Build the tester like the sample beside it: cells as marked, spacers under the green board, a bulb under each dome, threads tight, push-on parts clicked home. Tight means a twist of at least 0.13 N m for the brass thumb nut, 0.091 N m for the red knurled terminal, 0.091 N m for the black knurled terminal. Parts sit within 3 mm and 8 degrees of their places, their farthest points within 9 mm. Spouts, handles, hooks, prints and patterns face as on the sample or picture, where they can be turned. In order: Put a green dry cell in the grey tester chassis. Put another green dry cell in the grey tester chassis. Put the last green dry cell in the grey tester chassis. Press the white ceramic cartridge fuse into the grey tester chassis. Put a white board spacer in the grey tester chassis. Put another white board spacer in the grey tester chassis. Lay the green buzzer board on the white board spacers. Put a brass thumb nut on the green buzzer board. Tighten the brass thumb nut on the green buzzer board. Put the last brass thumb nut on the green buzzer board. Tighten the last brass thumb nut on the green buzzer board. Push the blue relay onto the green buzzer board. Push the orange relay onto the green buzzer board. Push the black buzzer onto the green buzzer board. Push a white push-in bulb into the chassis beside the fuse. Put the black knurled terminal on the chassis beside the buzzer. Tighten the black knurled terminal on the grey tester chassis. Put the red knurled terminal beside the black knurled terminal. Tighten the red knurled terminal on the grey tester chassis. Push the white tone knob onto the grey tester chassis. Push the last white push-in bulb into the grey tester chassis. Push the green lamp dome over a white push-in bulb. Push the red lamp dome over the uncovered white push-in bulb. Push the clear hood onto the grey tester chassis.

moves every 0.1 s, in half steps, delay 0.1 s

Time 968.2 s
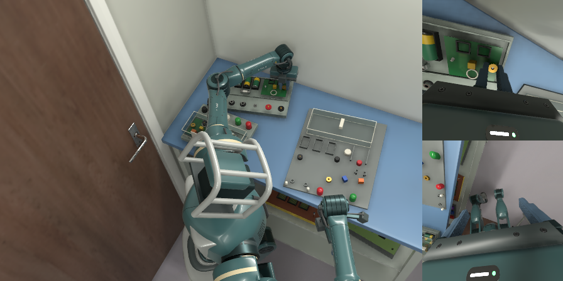C556 R539840375500600501514501401110e536796301 L520889563499600501592501462018e454830527

L502500502500556498500
hold
hold
L502500502500500500511
hold
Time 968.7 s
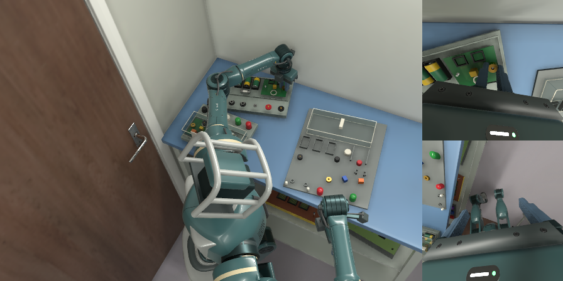C556 R539840375500600501514501401110e536796301 L520889563500600501574501433019e454830527

hold
hold
hold
L500500500500474500500
L500500500500432500500
L500500500500404500500
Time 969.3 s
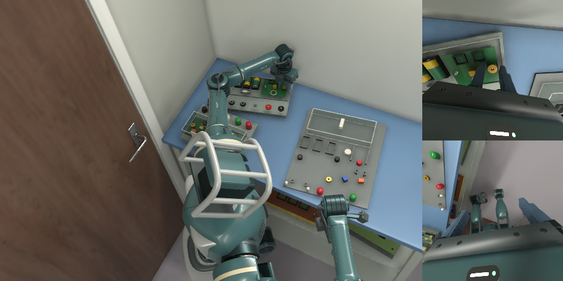C556 R539840375500600501514501401110e536796301 L520889564500600501583501444029e455830527

L500500500500396500500
L500500500500396500500
L500500500500396500500
L500500500500396500500
L500500500500394500500
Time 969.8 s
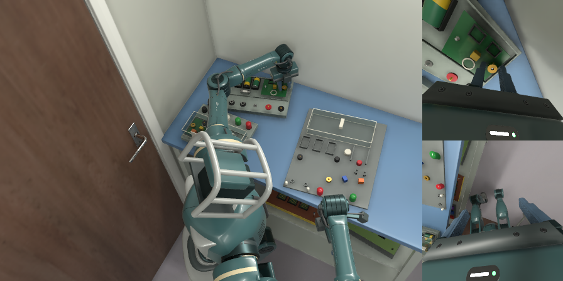C556 R539840375500600501514501401110e536796301 L520889564499600501594501534029e455830527

L500500500500394500500
L500500500500396500500e500492502
L500500500500396500500
L500498500500396500500
L500500500500422500500
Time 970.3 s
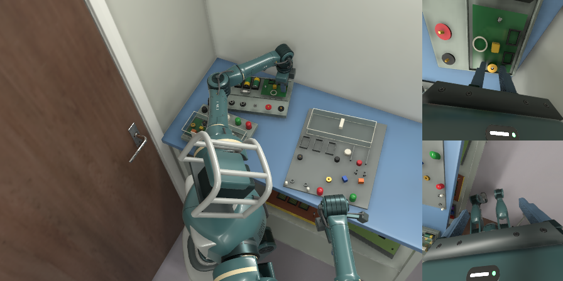C556 R539840375500600501514501401110e536795301 L520889564499600500524500597029e455829527

L500500500500464500500
hold
hold
L500500500500502500484
hold
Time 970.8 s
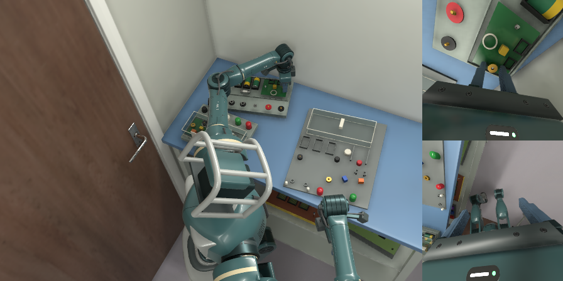C556 R539840375500600501514501401110e536795301 L520889564499600500499500600029e455829527

hold
hold
hold
L500500500500526500500
L500500500500568500500
L500500500500596500500
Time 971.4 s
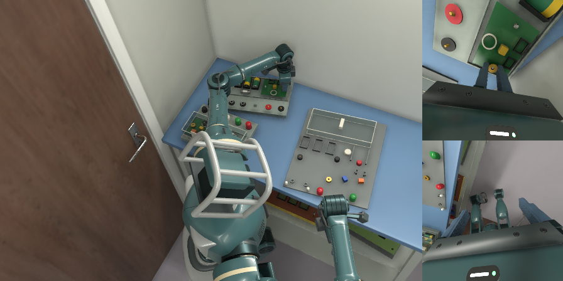C556 R539840375500600501514501401110e536795301 L520889564499600500507500600019e455829527

L500500500500602500500
L500500500500604500500
L500500502500604500500
L500500502500604500500
L500500502500604498500
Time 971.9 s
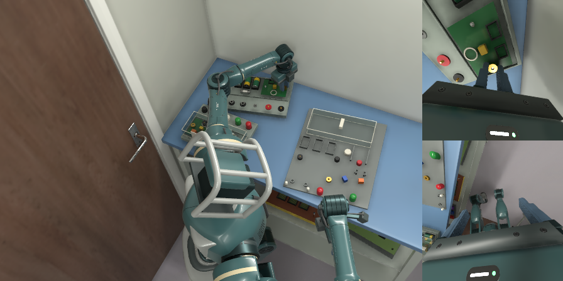C556 R539840375500600501514501401110e536795301 L520889563499600501584501555019e455830527

L500500502500604498500
L502500502500604500500
L502500502502586498500
L502500502502558498500
L502500502500542500500
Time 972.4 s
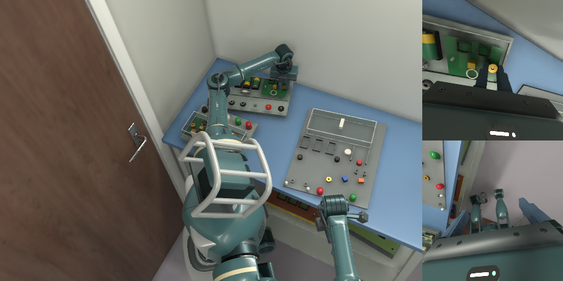C556 R539840375500600501514501401110e536795301 L520889563500600501594501467019e454829527

L502500502500536500500
L502500502500534500500
L502500502500534498500
L502500502500524498500
L502500502500512498500
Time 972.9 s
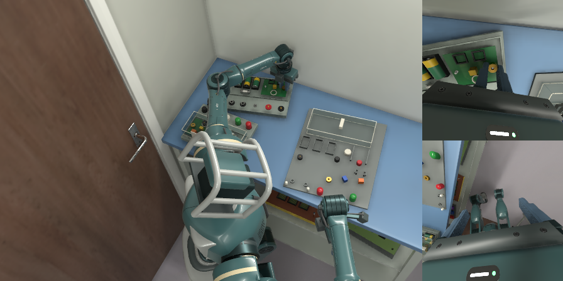C556 R539840375500600501514501401110e536795301 L520889563500600500577501436019e454829527

hold
hold
L500500500500500500500
hold
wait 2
L500500500500500500511
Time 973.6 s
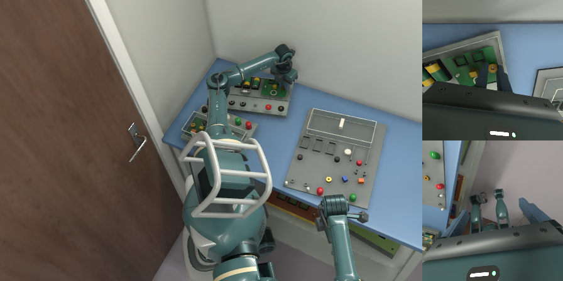C556 R539840375500600501514501401110e536795301 L520889563500600501573501432019e454829527

hold
hold
hold
L500500500500494500500
L502500500500458500500
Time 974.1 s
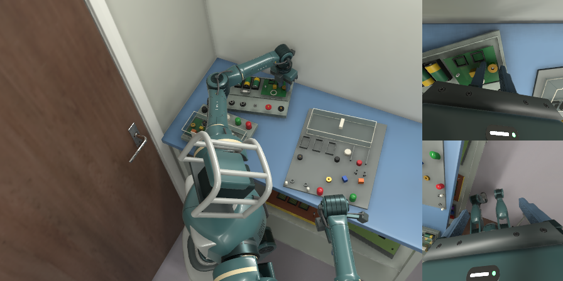C556 R539840375500600501514501401110e536795301 L520889563500600501573501432030e454829527

L502500500500420500500
L500500500500400500500
L500500500500396500500
L500500500500396500500
L500500500500396500500
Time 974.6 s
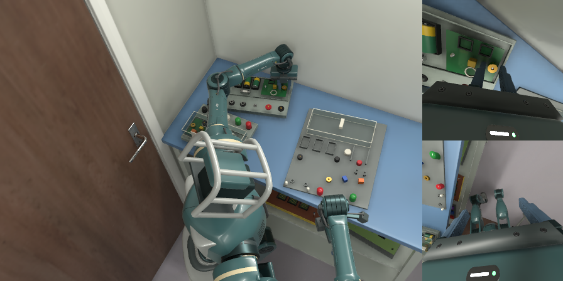C556 R539840375500600501514501401110e536795301 L520889564499600501600501493030e455830527

L500500500500396500500
L500500500500394500500
L500500500500396500500
L500500500500396500500
L500500500500396500500
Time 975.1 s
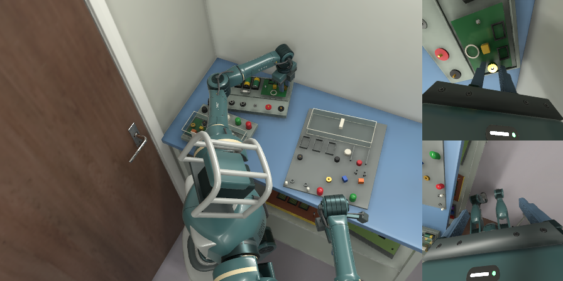C556 R539840375500600501514501401110e536795301 L520889564499600501562500578030e455830527

L500500500500400500500
L500500500500436500500
L500500500500474500500
hold
hold
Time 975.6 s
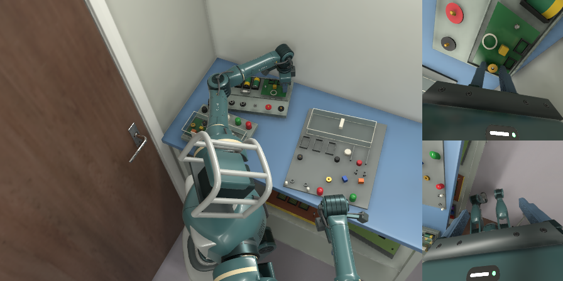C556 R539840375500600501514501401110e536795301 L520889564499600500499500600030e455830527

L500500500500502500484
hold
hold
hold
L500500500500504500500
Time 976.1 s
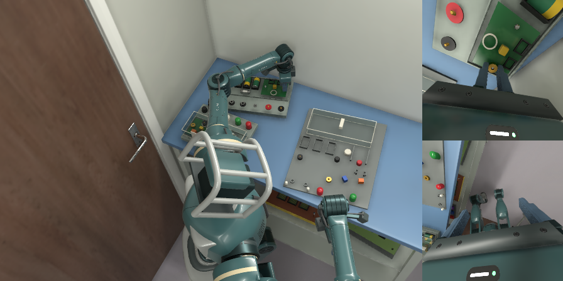C556 R539840375500600501514501401110e536795301 L520889564499600500499500600019e455830527

L500500500500538500500
L500500500500578500500
L500500500500600500500
L500500500500604500500
L500500500500604500500
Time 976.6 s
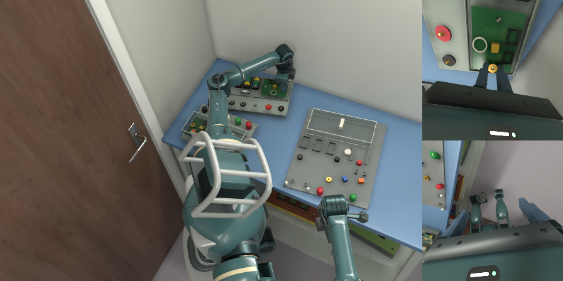C556 R539840375500600501514501401110e536795301 L520889563499600501546500589019e455830527

L500500502500604500500
L500500502500604500500
L500500502500604500500
L500500502500604500500
L502500502500604498500
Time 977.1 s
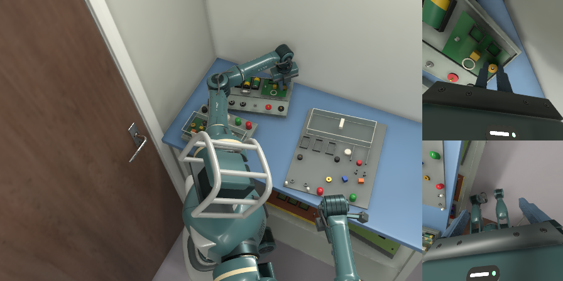C556 R539840375500600501514501401110e536795301 L520889563499600501599501514019e455830527

L502500502500604498500
L502500502500600498500
L502500502500566498500
L500500500500472500500
hold
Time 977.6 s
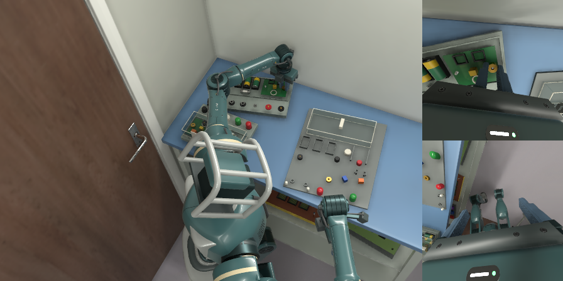C556 R539840375500600501514501401110e536795301 L520889563500600501576501435019e454830527

hold
hold
hold
L500500500500526500500
L500500500500548500500
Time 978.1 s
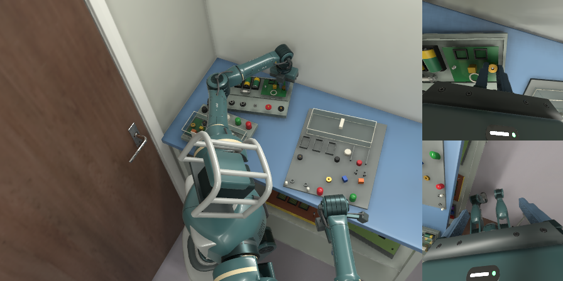C556 R539840375500600501514501401110e536795301 L520889563499600501587501450018e454830527

L500500500500538500500
L500500500500516500500
hold
hold
L500500500500504500510
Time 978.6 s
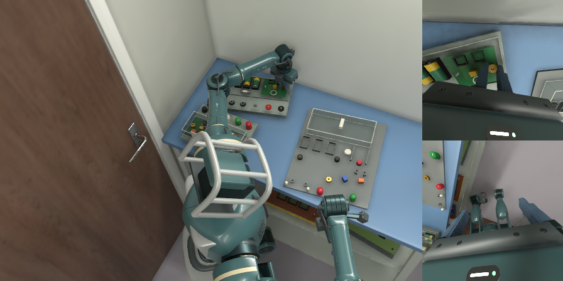C556 R539840375500600501514501401110e536795301 L520889564500600501575501434018e454830527

L500500500500504500508
hold
hold
L500494500
L500484500
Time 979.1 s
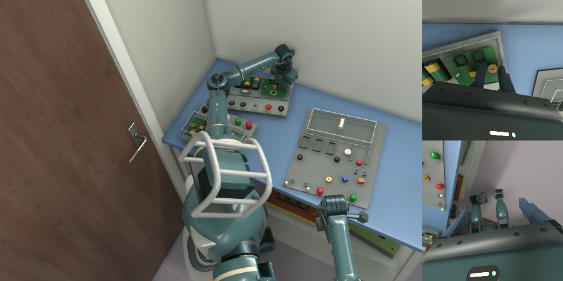C556 R539840375500600501514501401110e536795301 L520889564500600501574501433026e454830527

L500476494500500500507
L505474482
L512478461
L520486435
L525494415
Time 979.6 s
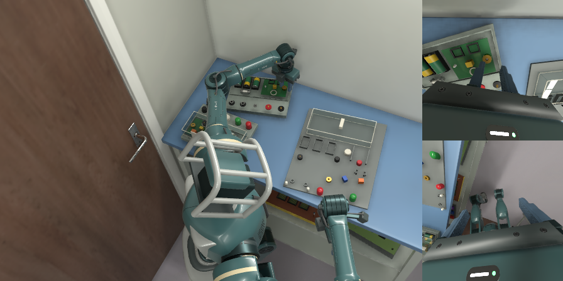C556 R539840375500600501514501401110e536795301 L522883558500600501574501433033e453829527

L527498403500498500500
L530500399498496500500
L530500399498496500500
L530500398498496500500
L530500398500496500500
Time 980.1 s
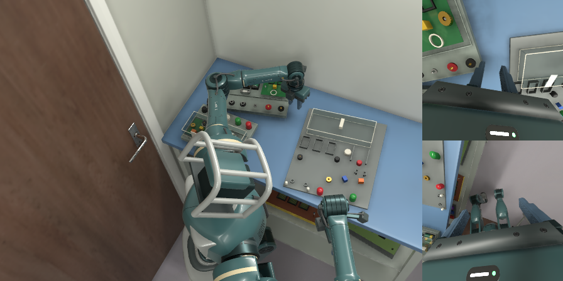C556 R539840375500600501514501401110e536795301 L529883531500600501576501434033e454829527

L530500399500494502500
L532502398
L532502398498496500500
L530500398498496500500
L530500398500494500500e561530483
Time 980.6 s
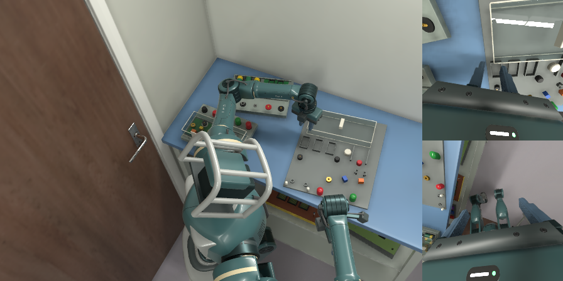C556 R539840375500600501514501401110e536795301 L537883504499600501578501438033e465838525

L530500398500494500500
L530500398
L530500398498496500500e574522468
L530500398498494500500e576498468
L530502399500494500500e574492466
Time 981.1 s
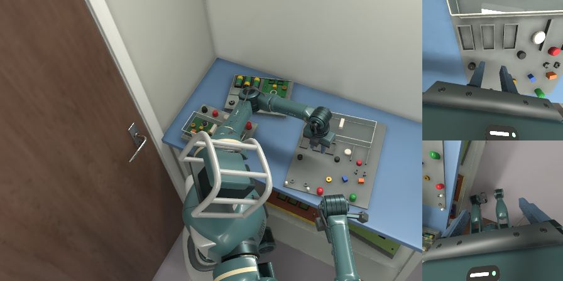C556 R539840375500600500514501401110e536795301 L545883476500600501581501442033e484845518

L530510401e572490462
L527522407500496500500e564502458
L522530429498496498500
L512536457498496498500
L505532480500496500500
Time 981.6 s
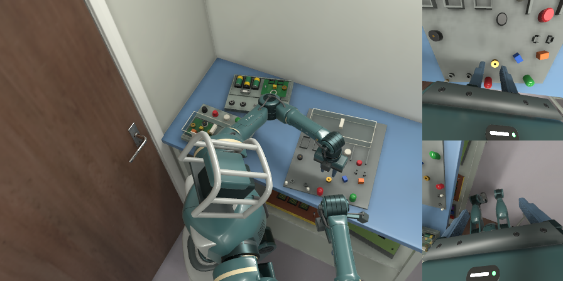C556 R539840375500600501514501401110e536795301 L552888453500600501583500445033e502845508

L502518494500496500500
L502508500
hold
hold
hold
hold
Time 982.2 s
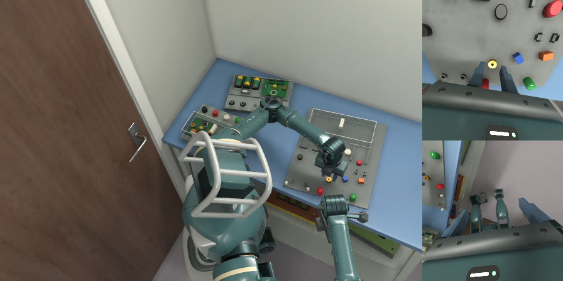C556 R539840375500600501514501401110e536795301 L553892452500600501585500447033e503847506

hold
L498504500
L498510498500502500500
L498518498
L500524500
L500522502
L500514500
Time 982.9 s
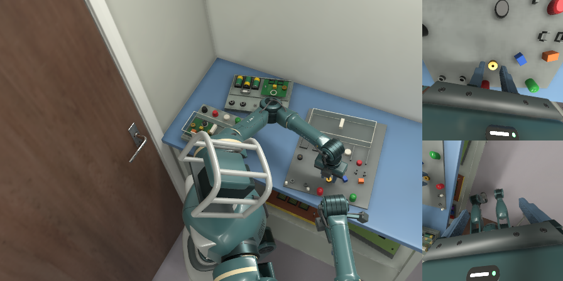C556 R539840375500600501514501401110e536795301 L552895452500600501584500446033e502849506

L500506500
hold
hold
L500500500500500500467
hold
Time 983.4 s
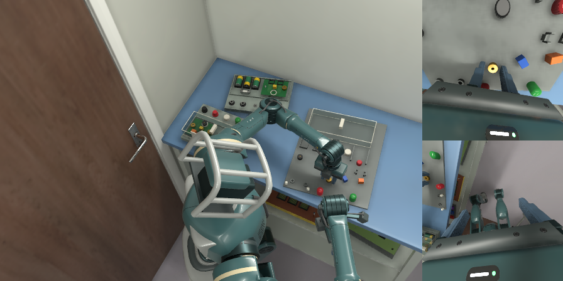C556 R539840375500600501514501401110e536795301 L552897452500600501584500446033e502849506

hold
hold
hold
hold
L500488500
L500474500
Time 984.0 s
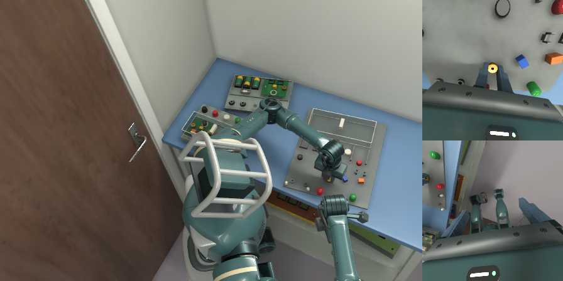C556 R539840375500600501514501401110e536795301 L552897452500600501584500446019e502849506

L496452508498498500500
L491438520500492500500
L479440545500478502500
L468456570500462502500
L461474588500452500500
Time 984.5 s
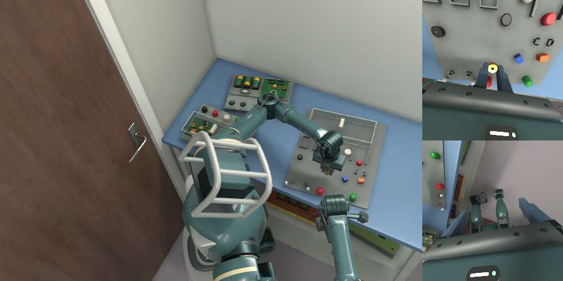C556 R539840375500600501514501401110e536795301 L550885457500600501588500452019e500844510

L457490596500448500500
L454498600500448500500
L454500598500448500500
L456500598500446500500
L456500598500446502500
